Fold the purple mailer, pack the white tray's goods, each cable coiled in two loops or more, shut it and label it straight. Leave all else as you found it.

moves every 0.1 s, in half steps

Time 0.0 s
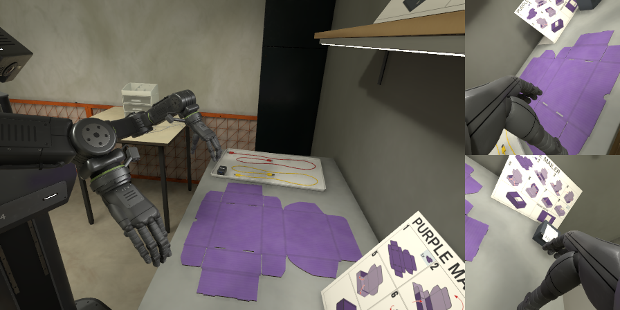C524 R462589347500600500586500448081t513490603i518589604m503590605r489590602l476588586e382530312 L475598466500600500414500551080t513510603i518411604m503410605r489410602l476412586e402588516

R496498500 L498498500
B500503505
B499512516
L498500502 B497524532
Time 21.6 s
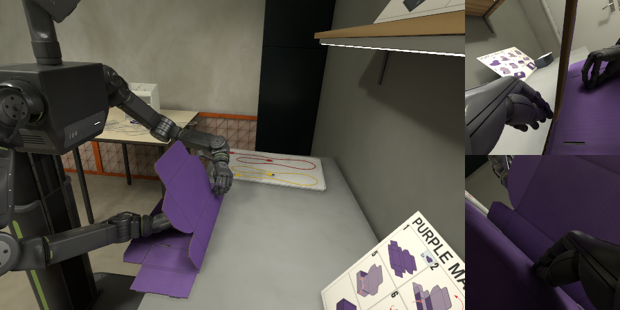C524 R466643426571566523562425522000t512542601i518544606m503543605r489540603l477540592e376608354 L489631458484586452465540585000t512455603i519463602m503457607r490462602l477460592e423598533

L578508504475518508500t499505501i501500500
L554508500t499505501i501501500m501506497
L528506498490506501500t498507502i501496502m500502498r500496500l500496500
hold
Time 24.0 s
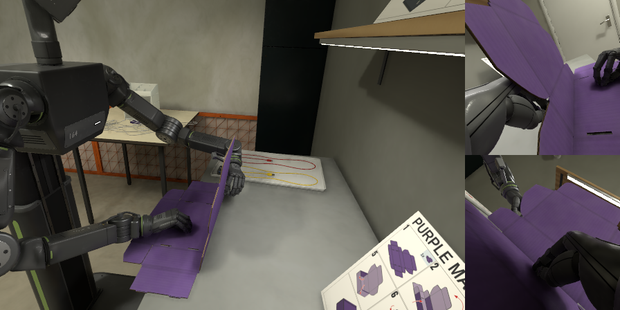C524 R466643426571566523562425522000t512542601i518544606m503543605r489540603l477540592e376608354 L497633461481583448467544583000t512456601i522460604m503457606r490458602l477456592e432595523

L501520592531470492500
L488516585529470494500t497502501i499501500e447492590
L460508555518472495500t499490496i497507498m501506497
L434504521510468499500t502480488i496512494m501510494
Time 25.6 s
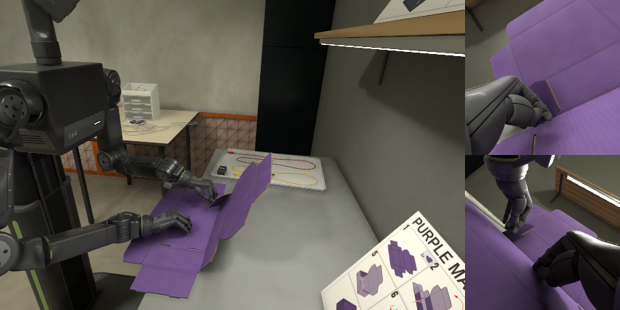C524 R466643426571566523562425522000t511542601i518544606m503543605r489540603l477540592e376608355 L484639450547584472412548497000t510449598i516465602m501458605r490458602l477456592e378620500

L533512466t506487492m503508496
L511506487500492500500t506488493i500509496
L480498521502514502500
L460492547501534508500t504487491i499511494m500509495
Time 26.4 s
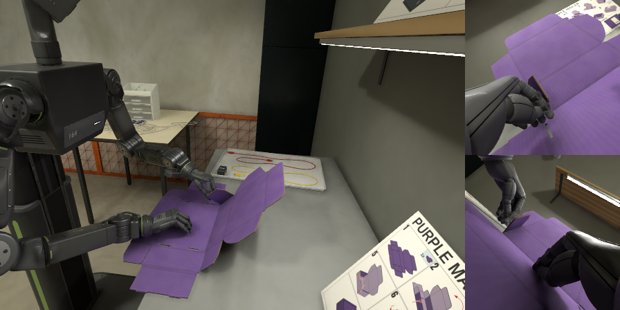C524 R466643426571566523562425522000t511542601i518544606m503543605r488540603l477540592e376608354 L479637459529588463413540527000t512450601i519463602m503458605r490458602l477456592e388615526

L513488573509578519500t500510504
L521482572507572511500t500512504i500497501m501500500
L513462563504570500500t501510503i500499501m501501500
L499436546505570490500t501507503i499500501
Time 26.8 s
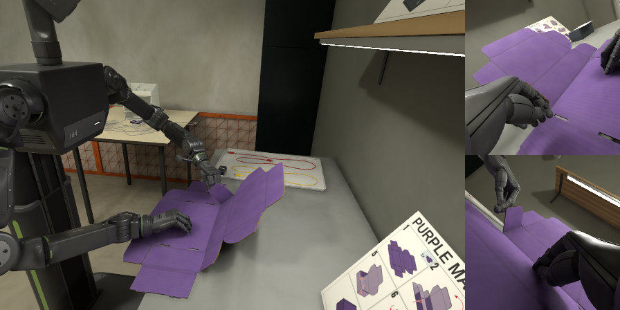C524 R465643426571566523562425522000t511542601i518544606m503543605r488540603l477540592e376608354 L479634467508591459431535563000t512452601i518461603m503458605r490458602l477456592e410591552

L489420519503574484500t504483488i498513494m501509495
L487418487500580478500t504487491i498510496m501507496
L491426461494586475500t504494495i499507497m501505497
L498434444488588475500t503500500i501503498m502504498
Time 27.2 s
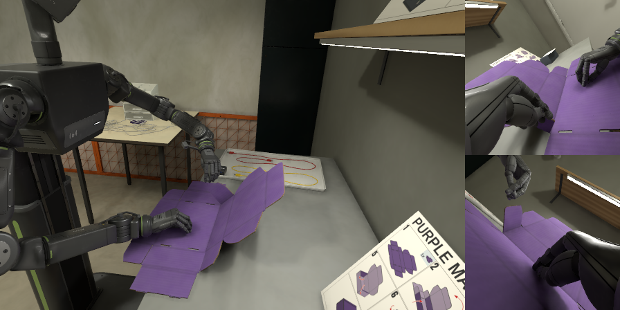C524 R465643426571566523562425522000t511542601i518544606m503543605r488540603l477540592e376608354 L477622466501591458467540586000t511450599i518463603m502459605r490458602l477456592e418580556

L503440436486588475500t502502502i501502498m501503498
L507444432486586477500t500507505i500498500m501501500
L506456444487570481500t499510505i500496500
L505472464493544487500t499510504i500497500
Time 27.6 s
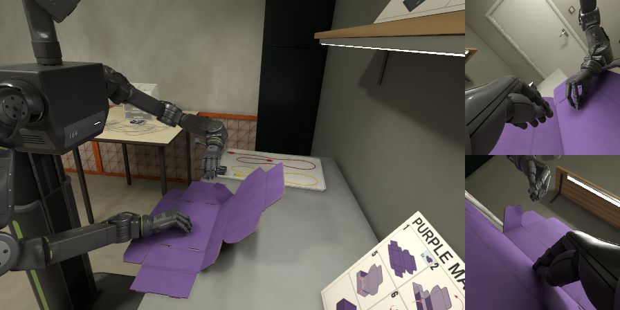C524 R465643426571566523563425522000t511542601i518544606m503543605r488540603l477540592e376608354 L477614457492588453511547587000t512452602i519461602m503459605r490458602l477456592e428584544

Lt498513504i501496500m500499500
Li501497501m500500499
Li502497502m500500499
Lt497511504i502498502
Lm500500501
Lt497511503i501498501
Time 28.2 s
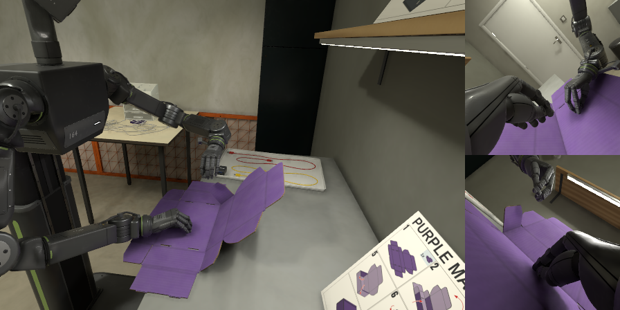C524 R465643426571566523562425522000t511542601i518544606m503543605r488540603l477540592e376608354 L478613456492588453517548586000t512453602i520460603m503458605r490458602l477456592e431585541

L502502498t497512503i501497501
L504504496t496512503
hold
Lt496507503i502499501m500500499
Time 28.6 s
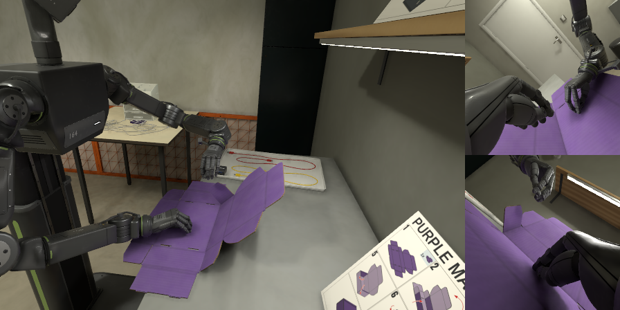C524 R465643426571566523562425522000t511542601i518544606m503543605r488540603l477540592e376608354 L478613455492588453516548586000t512454602i520460603m503459606r490458602l477456592e431585541

hold
hold
Lt496511503i501497501m500499500
hold
hold
Li500499500
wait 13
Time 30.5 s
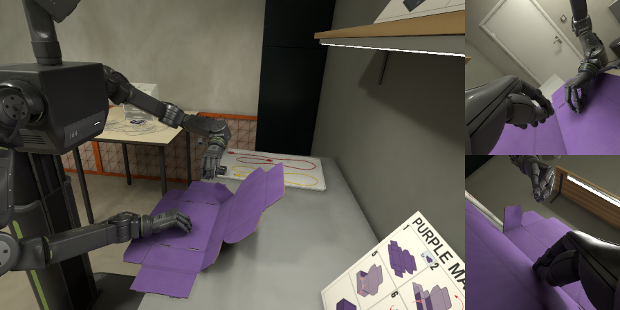C524 R465643426571566523562425522000t511542601i518544606m503543605r488540603l477540592e376608354 L478613455492588453516548586000t512456603i522459604m503459605r490458602l477456592e431585541

L521538465
L535576434m501499500
L538604423
L529610432
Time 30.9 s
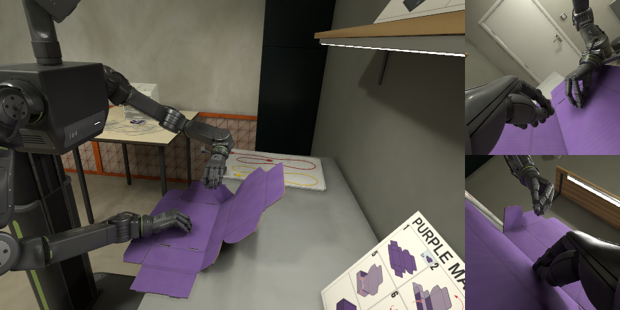C524 R465643426571566523563425522000t511542601i518544606m503543605r488540603l477540592e376608354 L482622448491588453516548586000t513456603i522459604m503459605r490458602l477456592e434589532

L509596455
L490578475t495508502
L473558490e484520495
L462544497500500500500m499499501e479516512
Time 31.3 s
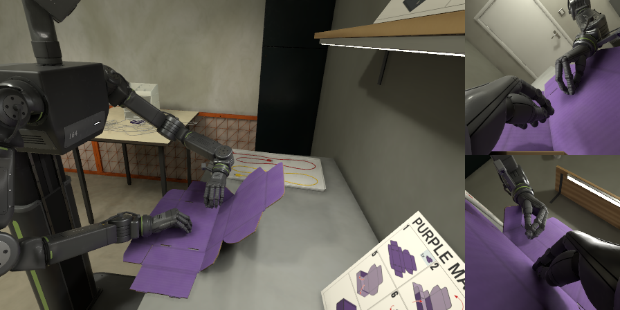C524 R465643426571566523562425522000t511542601i518544606m503543605r488540603l477540592e376608354 L481636443491588453516548586000t513456603i522458604m504459605r490458602l477456592e433594524

L456534499
L454538499t496509502
L454538495t496509502
L460540495
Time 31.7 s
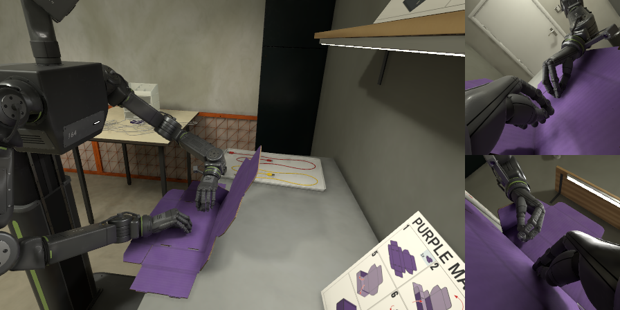C524 R465644426572566523562425522000t511542601i518544606m502544606r488541604l477540592e376608355 L474639443494589455516545588000t512456603i522458604m503459605r490458602l477456592e429595529

L470540494
L480542494t496505501i500501500m500499500
L492536495
hold
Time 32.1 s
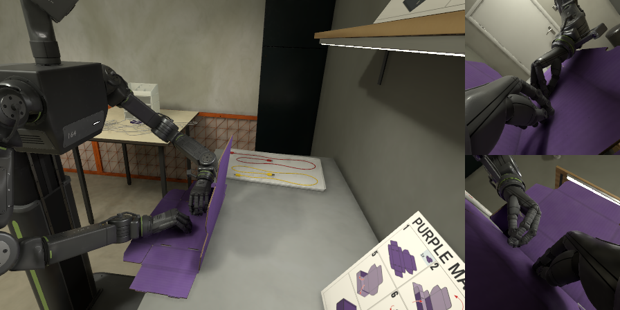C524 R465644426572566523562425522000t511542601i518544606m502544606r488541604l477540592e376608355 L469643442496589455516545588000t512456603i522459604m503460605r490458602l477456592e426597530

L504522498
Lt496505502m500500501
L506520498495506510500
hold
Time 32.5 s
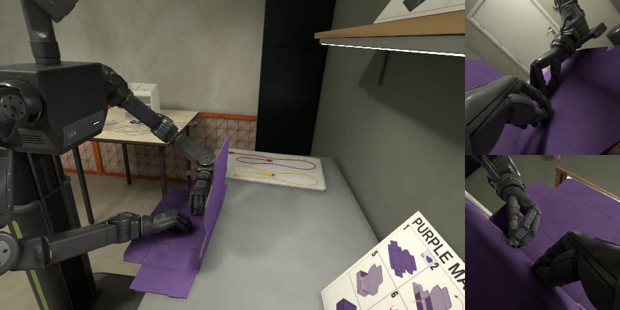C524 R465644426572566523562425521000t511542601i518544606m502544606r488541604l477540592e376608355 L469643442496589454516546587000t512456603i522459604m503459604r490458602l477456592e426598530

Lt496509502i500498500m500499501
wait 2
Lt496507502i499500500
R505510492 Lt497504501i499502500m500500501
R503482464499494512500 Lt497505501i499501500
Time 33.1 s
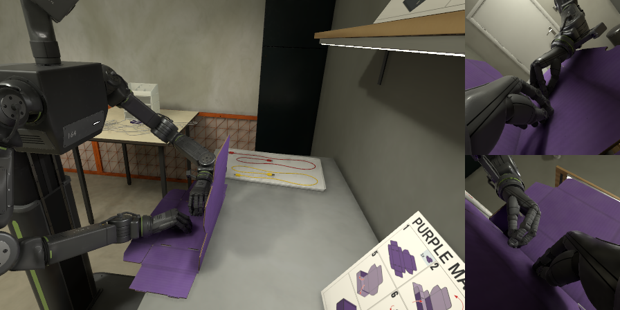C524 R465644426571566523562425522000t511542601i518544606m502544606r488541604l477540592e376608355 L469643442496589454516546587000t512456603i521458604m503459604r490458602l477456592e426598530

R501452430498484520500 Lt498505501i499501500
R503442386495470534500i499494498r501499498l500501500 Lt502479486i497514494m501507497
R503448358493456546500t502503499i499494498r501503499l500504500 Lt503477484i496516493m501507496
R502462340490446555500t502505499 L500520500t504479486
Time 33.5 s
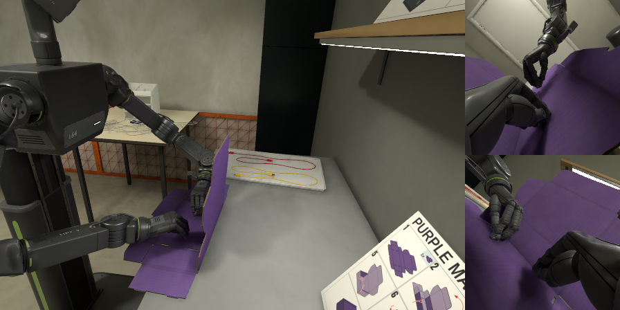C524 R465638411557577530570436532000t511539603i518542606m503541605r490539601l477541592e377594338 L470643442495589454517546587000t509454601i515459604m502460603r490458602l477456592e426598530

R503468330489444559500t503506498i499493498r500502500 Lt505483489i502515493m502506498
R507472326491446560500t503507497i499492497m501497498e544336427 Lt506481488i501516492m502507498
R519474333492450556500t503508497e543384461 Lt505484489i501515493m502506498
R552486370495460544500t503509496i499491496m501496498 Lt503491494i502510496m502504499
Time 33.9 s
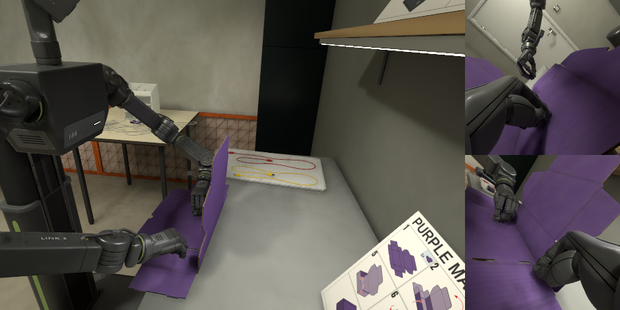C524 R465634386520590537571460557000t511540602i517543606m503542605r490541601l477543592e384568324 L470643442495589454517546587000t510453600i516459604m502460604r490458602l477456592e426598530

R589498412498470530500t503506498i500492497m500497498 Lt501499499i503505499m501502501
R618510449501478518500t502498500i501497499m500499499r500501501 Lt499507501i501500500m501500501
R626514475503484510500t501497500 Lt498509502i498497501m500499501
R599512520506492504500i500498499m500499500 Lt498506502i499499500
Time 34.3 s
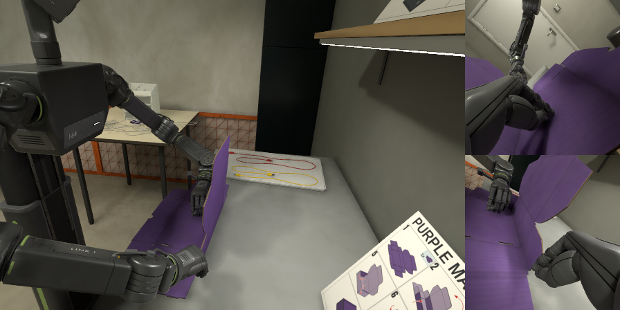C524 R479635374502592539567469568000t512538602i519543606m503542605r490542602l477543592e400570330 L470643442495589454516546587000t512456600i520460605m503460604r490458602l477456592e426598530

R556508558506498498500
R499506568 Lt498504501
R452502557502506498500 Lt497504501
R426502551500526498500 Li501499500
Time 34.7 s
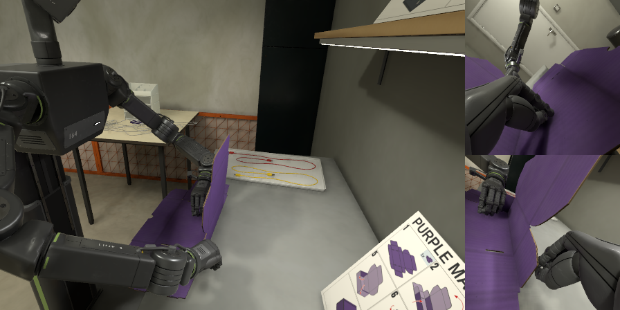C524 R483635383502591542566467567000t511538602i519542605m503542605r490542602l477544592e404572333 L470643442495589454516546587000t512456600i520460605m503460604r490458602l477456592e426598530

R420504554500546500500
R431506567500560500500t502510496i499492497m500496498r500499499
R444506576504566498500t504521489i498486494m501493496r500497498e511434483 Lt496505501
R464506579504572496500t504521489i497486494e548448506 Li501498501
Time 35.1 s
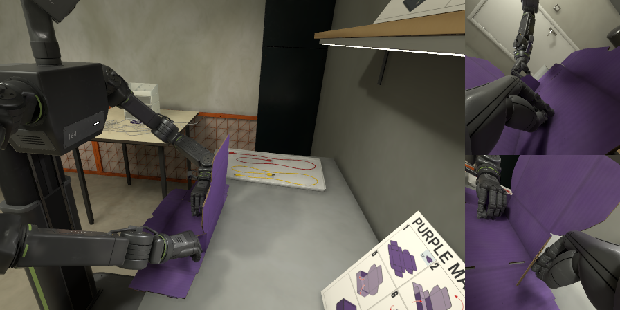C524 R472636392514591539582468547000t511540601i518540605m503541605r490540601l477544592e397565327 L470643442495589454516546587000t512457600i521460605m503460603r490458602l477456592e426598530

R480510577504580496500t505521488i498486493e566482527
R493518570500586494500t506522488i500486493m501491495e573524548
R503520562499588488500t506523487i499486492e569562565 Lt496505501
R516518557499582482500t505519489i499488494m502492496e564584579
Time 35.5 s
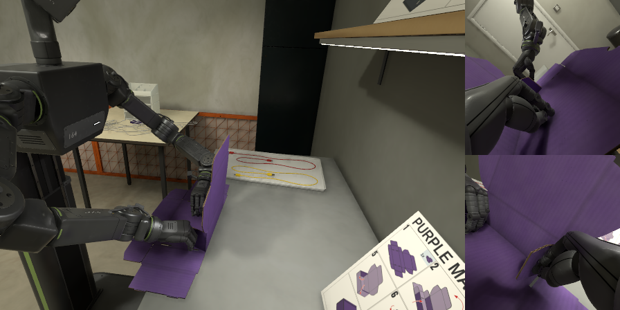C524 R471638404534589531593463506000t510543601i517538604m501542605r490539600l477544592e408566333 L470643442495589454516546587000t512456599i521460605m503460604r490458602l477456592e426598530

R532514551498572480500t503510494i500493497m502495497r500501501e560586587 Li501498500
R547512546497560482500t502501499i501498500m502497499r500502501e549582588 Lt495505501
R557510540497552486500t500494502i500503501m502499500r500503501e538576585
R552510532499538492500t500495501i499503501m501499499r500502501e523562570 Li502498501
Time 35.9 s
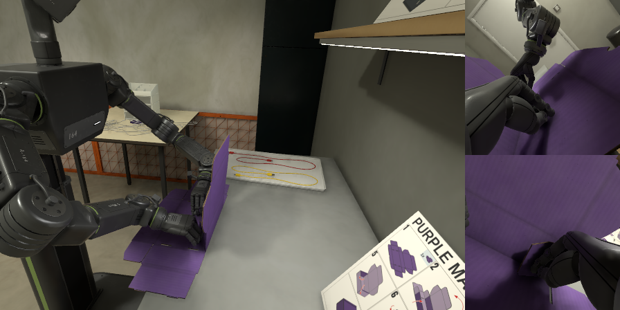C524 R477639410551585515585454474000t512541601i520539605m503542606r490541601l477544592e416578346 L470643442495589454516546587000t512457599i521460605m503460604r490458602l477456592e426598530

R537506519498524496500t499497501
R504504500500504500500t499497500e488520503
R467500481500482502500i500501500e455500456 Lm500500501
R447496462501462508500
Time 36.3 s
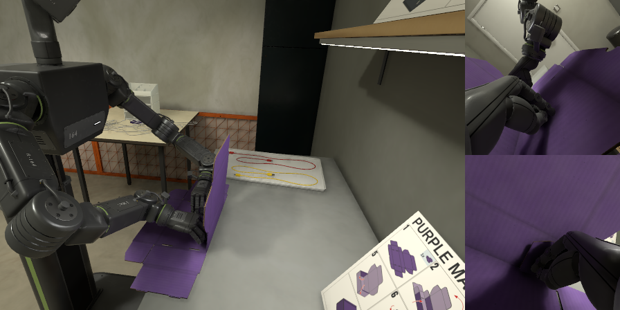C524 R479639412553584512582452469000t511540601i519540605m503541605r490542602l477544592e415583349 L470643442495589454517546587000t512457598i522460605m503460604r490458602l477456592e426598530

R442494449501446516500
R452492440500436522500t499497501i501501501
R469492435498428526500
R485490427498422522500
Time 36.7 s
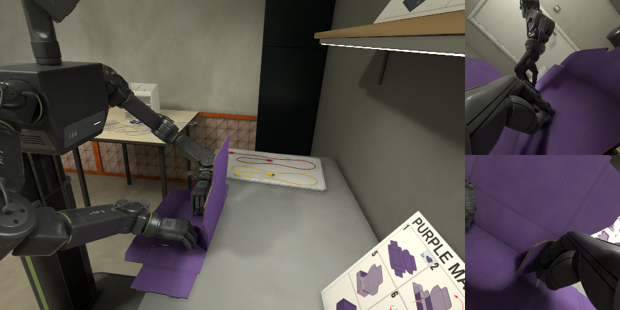C524 R471639404539589526592461496000t512540600i520541605m503542605r490542602l477544592e405572334 L470643442495589454516546587000t512457598i522460605m503460603r490458602l477456592e426598530

R502486420499418514500
R508490426499430508500i500501500
R504494446500454506500
R502498470
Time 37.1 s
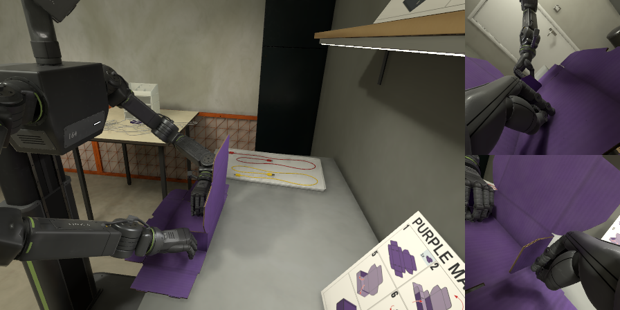C524 R471637393521590537589466532000t512539600i520541605m503542605r490542602l477544592e397564327 L470643442495589454516546587000t512457598i522460605m503460603r490458602l477456592e426598530

hold
Li500499500
hold
hold
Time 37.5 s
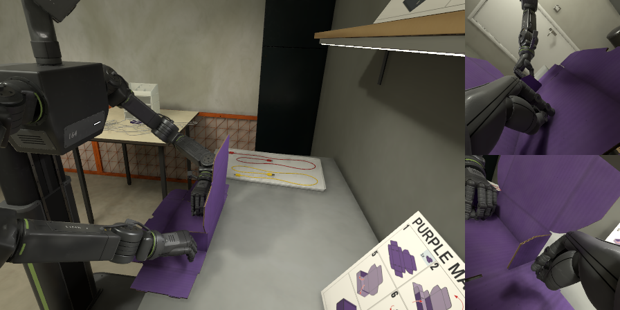C524 R471637392519591538588467535000t512539600i520541605m503542605r490542602l477544592e396564326 L470643442495589454516546587000t512457599i522460605m503460603r490458602l477456592e426598530

R454486499501502492500
R406476499499504484500e410496471 Li501498501
R364478518499508466500e388504471
R348486541500512450500e399520484
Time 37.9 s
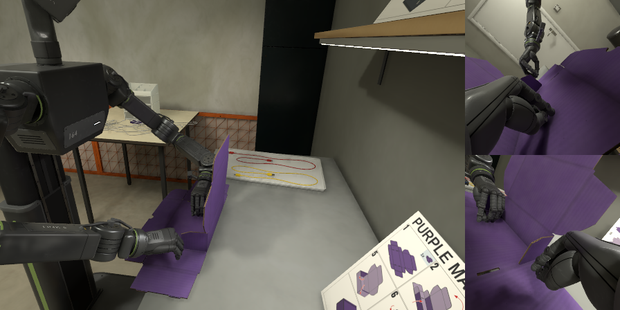C524 R459635391526589536586461533000t512539600i520541605m503542605r490542602l477544592e386564323 L470643442495588454516546587000t512457599i522460605m503460603r490458602l477456592e426598530

R341492562501514436500e422542500
R340494576503514430500
R347500583505516430500
R357512591507518432500
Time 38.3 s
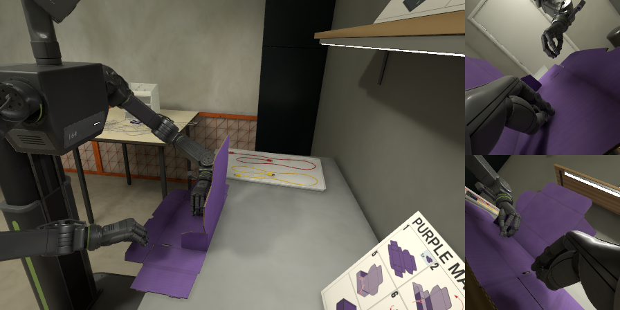C524 R436634401559575532569434528000t512539601i520541605m503542605r490542602l477544592e375572324 L470643442495588454516546587000t512457598i522460605m503460603r490458602l477456592e426598530

R384536608511522439500e463656591
R413562620514526445500e444676628
R447590616516528451500e430672657
R480606599513526459500e431646667
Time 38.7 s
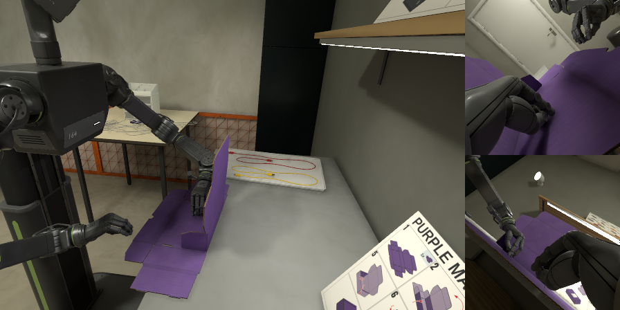C524 R422642418583549527547413515000t512539601i520541605m503542605r490542602l477544592e368598341 L470643442495589454516546587000t512457598i522460605m503460603r490458602l477456592e426598529

R535586565508520473500e447600638
R582552532e467558594
R582498508e469518538
R556454498498502506500e471492492 Li500499500
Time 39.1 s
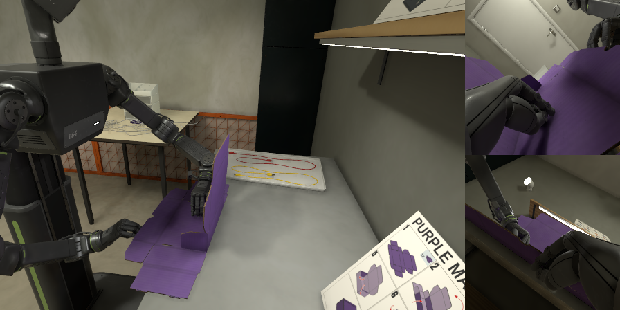C524 R429651426590537521536407508000t512539601i520541605m503541605r490541602l477544592e361611359 L470643442495588454516547587000t512457598i522459605m503460603r490458602l477456592e426598529

R539422493497502516500t498497500
R537410495494500524500
R549410494493500534500
R561420493491498539500
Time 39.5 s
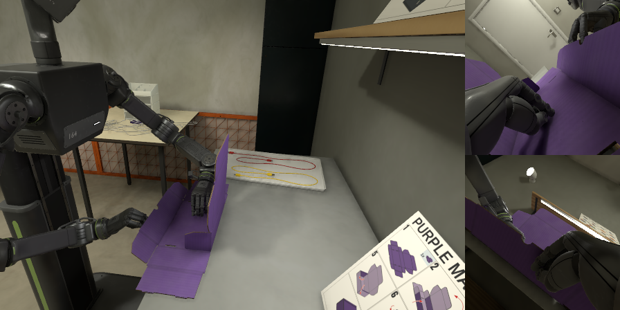C524 R435640425586547518546412510000t512538600i520542605m503540604r490540602l477544592e357607354 L470643442494588453517547587000t512457599i521460605m503460603r490458602l477456592e426598529

R575436490491498543500
R585454490491496543500
R587476491491498543500
R585496492491500541500 Lt495504501i501498501
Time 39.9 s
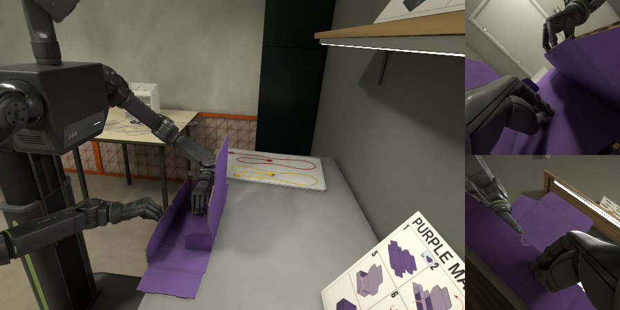C524 R447632423572567515566426514000t512538600i520542605m503540604r490539601l477544592e360605351 L470643442494588453517547587000t512458599i521460605m503460603r490458602l477456592e426598529

R575514494493502538500e570504501
R563524493494504532500m500501501
R544524495i500499500
R522514496497502510500
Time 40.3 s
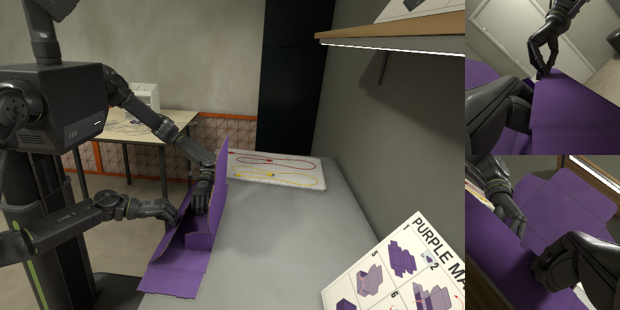C524 R457634422560579512578439515000t512537600i520542605m503539603r490538600l477544592e370606351 L470643442494588453517547586000t512458599i522459605m503459603r490458602l477456592e426598529

R486496497500502494500i499499500
R456482497504500480500
R430482501506500470500t498499500e424494494
R411490505507500466500i500498499e418492498
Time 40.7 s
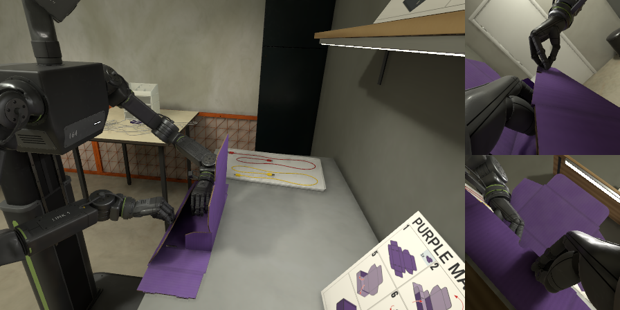C524 R452632422565575513574434514000t512537600i520542606m503540605r490540601l477544592e364605351 L470643442493588453517547586000t512458599i522459605m503459603r490458602l477456592e426598529

R405508511506500470500e424492502
R409522515506500478500e437492505
R435522513503500486500i499499500
R461516509
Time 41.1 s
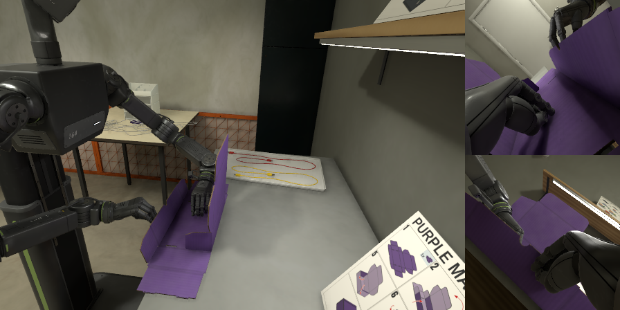C524 R439633423575565514564424512000t512537600i520541605m503540605r490542602l477544592e354604351 L470643442493588453517547586000t512458599i522459605m503459603r490458602l477456592e426598529

hold
Rt498492502i499501500m500502501
hold
Ri500501500m500501500
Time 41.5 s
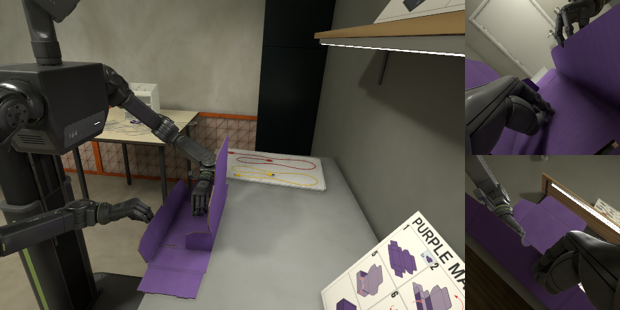C524 R437634424576564514563423512000t510532602i518540605m503542605r490542602l477544592e353604351 L470643442493588453517547586000t512458599i522459605m503459603r490458602l477456592e426598529

Rt500497501
Ri500503501
R504502498t501495501i500503501
R506504498t502508498i499496499m500497499
Rt504521492i499489495m501494497
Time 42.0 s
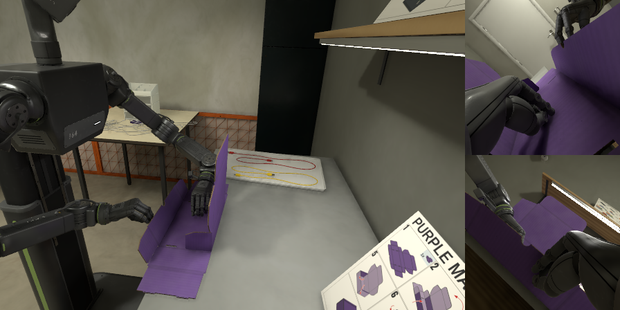C524 R437634424575564514563423512000t511528603i518539604m503541605r490542602l477544592e353604351 L470643442493588453517547586000t512458599i522459605m503459603r490458602l477456592e426598529

Rt505529486i498485492m501492495
Rt504522489i500487493m501494496
Rt504512494i502492496m500496498
Rt502502499i502498499m498498499
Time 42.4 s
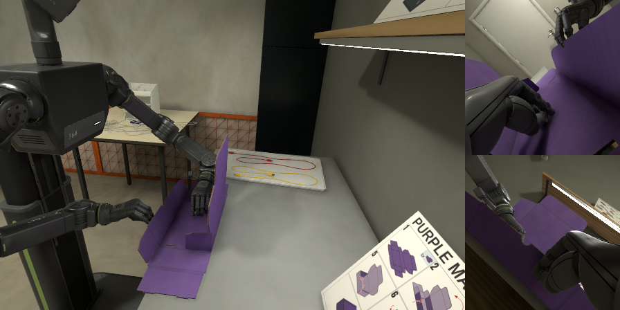C524 R437635424575564514563423512000t511536601i518537604m506541605r490542602l477544592e353604351 L470643442493588453517547586000t512458599i522459605m503459603r490458602l477456592e426598529

Rt501493501i501503501m497500500
R500504474t500493502i498504502
R498508424500502500500
R496512373500506500500t501502500i499498500m500499500 Lt496503501
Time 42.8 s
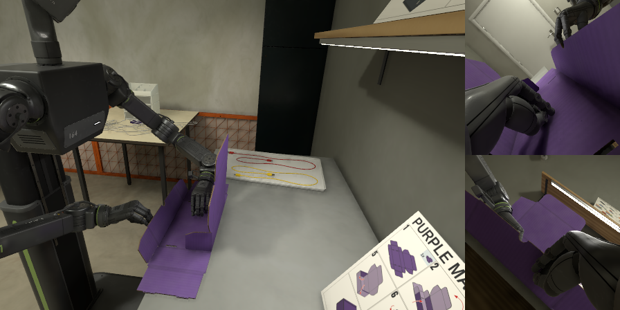C524 R437635420575564514563423512000t511529602i518541605m503541605r490542602l477544592e353602349 L470643442493588453517547586000t512458599i522459605m503459603r490458602l477456592e426598529

R496516343500508500500t502516494i499491496m501496498 Lt496503502
R508512344500504504500t504526487i498485492m501493496
R530504370497494510500t504523489i498489494
R557494408494478520500t503511495i499495497m501497498 Li500499500
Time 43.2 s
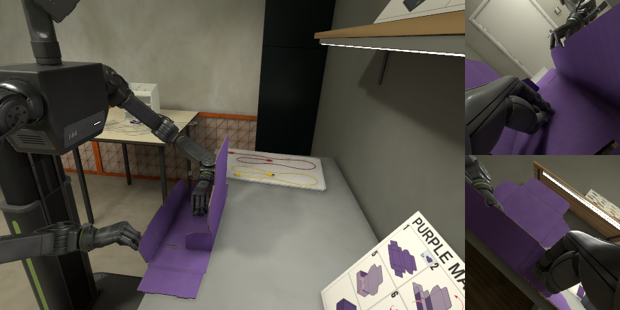C524 R437637396574565513565424511000t510537600i517536603m503540604r490542602l477544592e354588335 L470643442493588453517547586000t512458599i522459605m503459603r490458602l477456592e426598529

R582486448490460529500t502501499i501500500m501499499 Li500499500
R590484483485450537500t501492502i501505502m501501500 Li500499500
R584484508483446541500t500493502 Li500499500
R572486524481446541500
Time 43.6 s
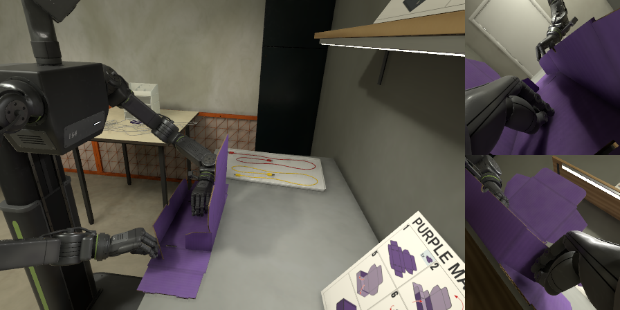C524 R450636391557579524572438532000t511532601i519540605m504541604r490542602l477544592e363578327 L470643442493588453517547586000t512458599i521460605m503459603r490458602l477456592e426598529

R557488536481448537500i499500500
R545492544482452531500t502512496i499493497m500497499 Li501499500
R535494545482456527500t504523490i498487494m500494497
R531498544482458525500t504525488i498486493m500493496
